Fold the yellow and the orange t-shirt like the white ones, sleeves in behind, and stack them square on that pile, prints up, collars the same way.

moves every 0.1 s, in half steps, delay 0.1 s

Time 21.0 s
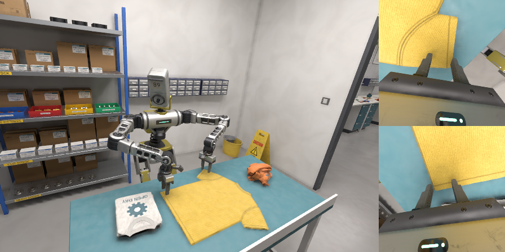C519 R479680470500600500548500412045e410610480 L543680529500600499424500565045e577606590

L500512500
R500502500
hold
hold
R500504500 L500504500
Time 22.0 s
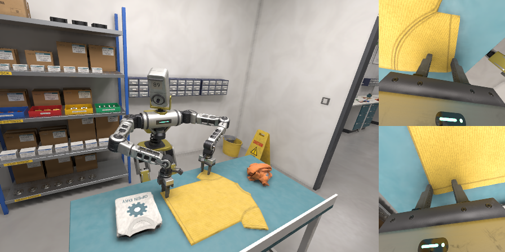C519 R479684469500600500549500413045e410612480 L543684529500600499424500565045e576608590

hold
R500502500
hold
R500504500 L500504500
R500506500500500500492 L500506500500500500492
R501506499 L501506499
R501506499501500501496 L503506497500500500490
R501506499 L503506497500500500496
R502506496500500500494 L503504497500500500492
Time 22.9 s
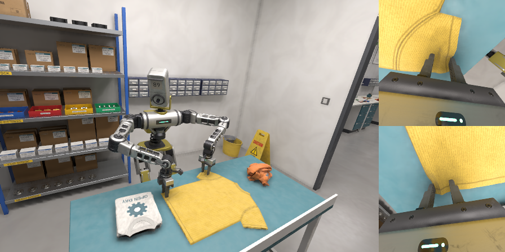C519 R480684469500600500549500413034e410612480 L543684529500600499424500565034e576608590

L504504496
R502506496501500501496 L504506496500500500496
R502506496 L504506496
R502506496500500500495 L506504497500500500494
R502506496
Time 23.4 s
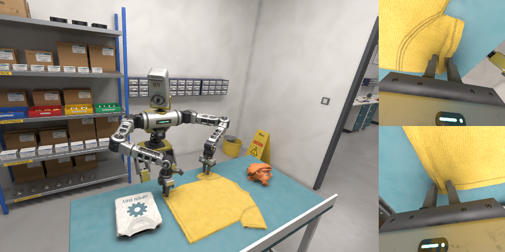C519 R480684468500600500549500413019e411612480 L544684528500600499424500565018e576608590

R502506496501500501494 L504506499500500500496
R502506496 L504506496
R502506496500500500497 L506504497501500499495
R502506496 L504504496
R502506496500502500496 L503506497500500500497
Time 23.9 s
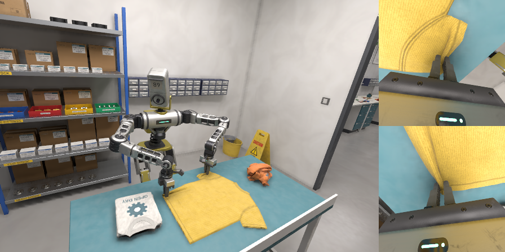C519 R481684467500600499549499413010e412612480 L545684528500600500424500565009e576608589

R502506496 L504506499
R502506496501500501500 L506506497
R502506496
R502506496 L504506499
hold
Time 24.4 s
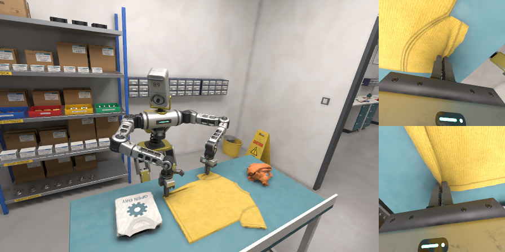C519 R481684467500600500549500413005e413613480 L546684527500600499424500565004e576608589

hold
hold
hold
R496494504 L498494507
R491484514 L494484514
R484486527 L485484525
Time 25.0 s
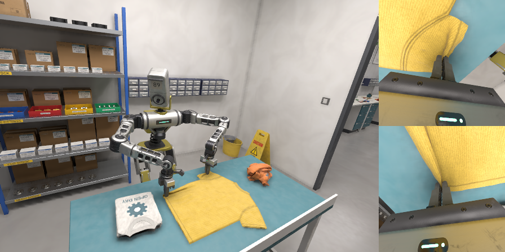C519 R481683467500600500549500413005e412612480 L546683528500600500424500565004e576608590

R478494535e476486498 L479492536
R478498538 L478498541e505492526
R478498541 L478500541
R478498541 L478498541
R478500541 L476502542
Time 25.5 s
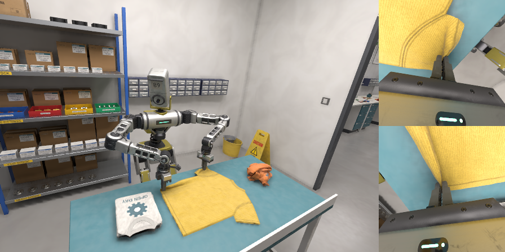C519 R474682478500600500549500413005e404609480 L539682539500600499424500565004e578606597

R478500541 L478500541
R478500541 L478500541
R478498541 L478500541
R478500538 L479500539
R482500531 L484500532
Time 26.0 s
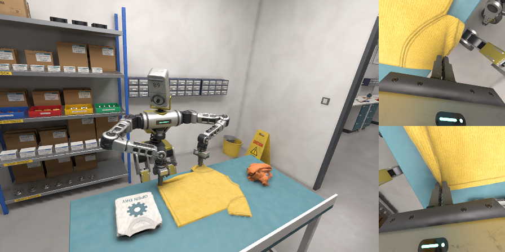C519 R468682489500600500549500413005e399609480 L533682550500600499424501565004e578607603

R488500522 L488500522
R494500511 L494500511
hold
hold
hold
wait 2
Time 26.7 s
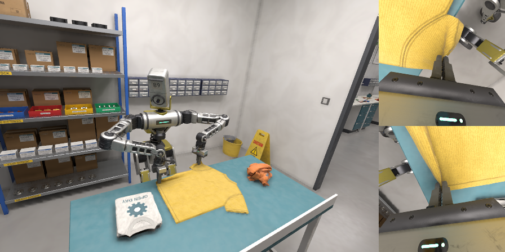C519 R467682492500600500549500413005e398609480 L532681553500600500424500565004e579608605

R501494499504500502500 L502480493501506501500
R502488496510500504500 L506458486503510503500
R503486494510500504500 L510452479504512504500
R504486493510500504500 L513454476504514504500e499474493
R504486493510500507500 L515456472503514503500
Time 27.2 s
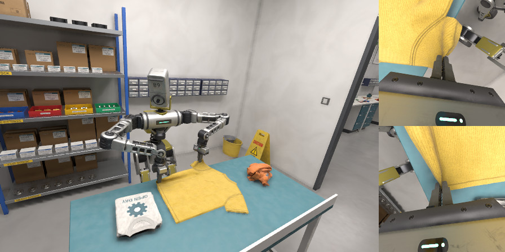C519 R467679492497600506549507413005e399609480 L533673550497600502430497571004e579605605

R504488490510500507500 L516458471503512503500
R506488489510500504500 L518460466504512504500
R507488490510500504500 L519464462504514504500
R506490489511500506500e517494498 L519468459503514503500
R506492489510500504500e517494498 L521474458503512503500
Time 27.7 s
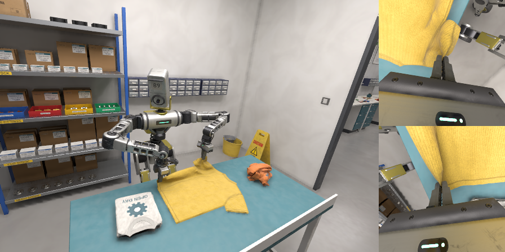C519 R469676489491598516548518414005e402608480 L538662540494600506439492579004e578600600

R507494487508500506500 L524478455503512503500
R507494487508500506500 L525482454503512503500
R507496487511500506500 L525488454503514503500
R506498486510500504500 L525494454503514503500
R507498485508500506500 L525498451501512504500
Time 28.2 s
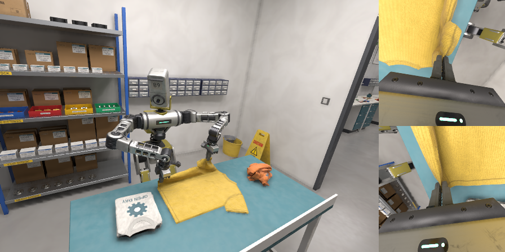C519 R471674485486596526547529416005e408608479 L545657527492599510451487586004e575598589

R509500486508500506500 L525502451503512503500
R507502487511500506500 L525508454503512503500e484498454
R507504487511500506500 L524514455503512503500
R507504487508500506500 L524518455503514503500
R507506487508500506500 L522524457503514503500
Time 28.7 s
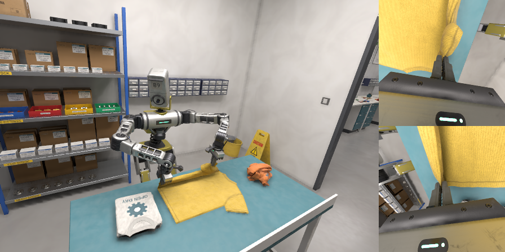C519 R473674482481592534545539419005e414610480 L551659515490599514461483591004e572598579

R507508487510500504500 L522528459503512503500
R506508489510500504500 L521532461503512503500
R504510490510500504500 L519536465501514504500
R504512490508500506500 L516538468501514504500
R503512492510500507500 L515540472503512503500
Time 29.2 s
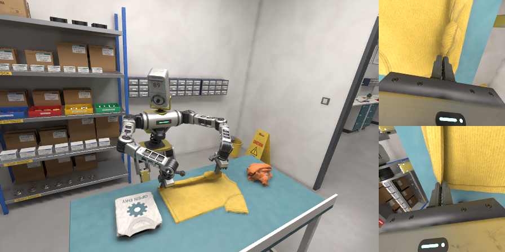C519 R474677478477588542543548424005e421613481 L557668505488598518474479594004e566604567

R504512493510500504500 L512544475503512503500
R503514494510500504500 L510546479503512503500
R502512496508500506500 L509544483503512503500
R503508497 L506526492501508501500
R501504499501500501500
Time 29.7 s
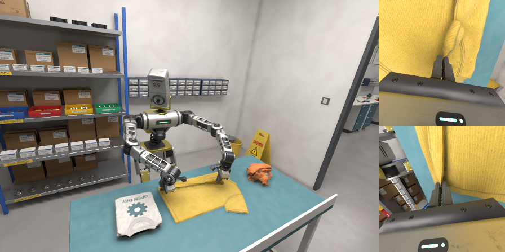C519 R475680477472582550540557428005e429618484 L560680499487596523486475596004e558613556

R500500500 L500500500
hold
hold
hold
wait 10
R500500497500500500507 L502500496500500500507
